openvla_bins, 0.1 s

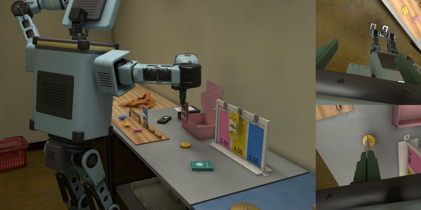R 130 -16 1850, 2 96 28, 90 -13 41, 1. L -455 -410 2046, 0 96 29, 84 15 -52, 110. Base. Camera 747, 0 -96 -28

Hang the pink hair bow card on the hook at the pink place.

142 129 116 128 128 128 0 128 128 128 128 128 128 255 128 128 128
